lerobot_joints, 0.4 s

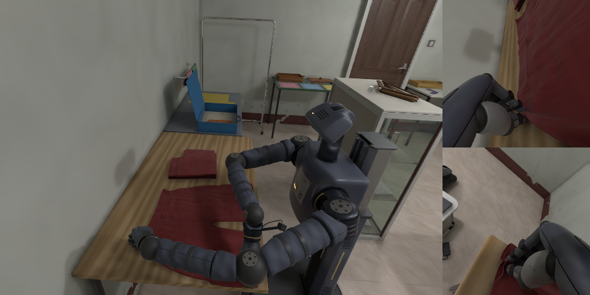R joints 83 -12 -94 91 69 -53 23, 327 274 798, 0 0 -100, 8 100 0, 0, tips 14 36 124, 21 49 125, 2 49 126, -13 47 122, -28 49 109. L joints 78 28 -82 46 124 -46 -87, 756 166 799, 44 -10 -89, -19 96 -20, 0, tips 16 -40 125, 22 -53 126, 2 -48 124, -12 -47 122, -27 -49 109. Torso joints 548. Base. Camera 466 778 1607, -1 -87 -50, -100 -1 4
{"right_j1.pos": 82.7, "right_j2.pos": -11.8, "right_j3.pos": -93.8, "right_j4.pos": 91.3, "right_j5.pos": 69.1, "right_j6.pos": -52.9, "right_j7.pos": 22.9, "right_grip.pos": 0, "right_thumb_x.pos": 14.3, "right_thumb_y.pos": 35.7, "right_thumb_z.pos": 124.0, "right_index_x.pos": 21.5, "right_index_y.pos": 49.2, "right_index_z.pos": 125.3, "right_middle_x.pos": 1.8, "right_middle_y.pos": 49.0, "right_middle_z.pos": 125.9, "right_ring_x.pos": -12.7, "right_ring_y.pos": 47.1, "right_ring_z.pos": 121.8, "right_little_x.pos": -27.9, "right_little_y.pos": 48.8, "right_little_z.pos": 109.4, "left_j1.pos": 78.2, "left_j2.pos": 28.5, "left_j3.pos": -82.1, "left_j4.pos": 46.5, "left_j5.pos": 123.8, "left_j6.pos": -45.6, "left_j7.pos": -87.1, "left_grip.pos": 0, "left_thumb_x.pos": 15.7, "left_thumb_y.pos": -40.3, "left_thumb_z.pos": 124.9, "left_index_x.pos": 22.0, "left_index_y.pos": -53.0, "left_index_z.pos": 126.4, "left_middle_x.pos": 2.1, "left_middle_y.pos": -47.9, "left_middle_z.pos": 124.3, "left_ring_x.pos": -12.4, "left_ring_y.pos": -47.1, "left_ring_z.pos": 121.7, "left_little_x.pos": -27.2, "left_little_y.pos": -49.1, "left_little_z.pos": 109.4, "t1.pos": 548.3, "forward.pos": 0.0, "left.pos": 0.0, "turn_left.pos": 0.0}

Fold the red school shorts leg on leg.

{"right_j1.pos": 83.7, "right_j2.pos": -8.4, "right_j3.pos": -89.5, "right_j4.pos": 96.5, "right_j5.pos": 69.1, "right_j6.pos": -55.3, "right_j7.pos": 24.0, "right_grip.pos": 0, "right_thumb_x.pos": 20.3, "right_thumb_y.pos": 74.6, "right_thumb_z.pos": 102.6, "right_index_x.pos": 18.4, "right_index_y.pos": 26.8, "right_index_z.pos": 113.6, "right_middle_x.pos": 5.3, "right_middle_y.pos": 36.0, "right_middle_z.pos": 118.6, "right_ring_x.pos": -12.7, "right_ring_y.pos": 47.7, "right_ring_z.pos": 121.8, "right_little_x.pos": -27.9, "right_little_y.pos": 48.8, "right_little_z.pos": 109.4, "left_j1.pos": 80.5, "left_j2.pos": 29.8, "left_j3.pos": -83.6, "left_j4.pos": 50.9, "left_j5.pos": 121.8, "left_j6.pos": -43.2, "left_j7.pos": -81.1, "left_grip.pos": 0, "left_thumb_x.pos": 17.2, "left_thumb_y.pos": -65.2, "left_thumb_z.pos": 114.3, "left_index_x.pos": 19.5, "left_index_y.pos": -35.8, "left_index_z.pos": 120.0, "left_middle_x.pos": 4.5, "left_middle_y.pos": -43.0, "left_middle_z.pos": 122.4, "left_ring_x.pos": -12.4, "left_ring_y.pos": -48.0, "left_ring_z.pos": 121.7, "left_little_x.pos": -27.6, "left_little_y.pos": -49.9, "left_little_z.pos": 109.4, "t1.pos": 548.9, "forward.pos": -0.1, "left.pos": 0.0, "turn_left.pos": 0.0}
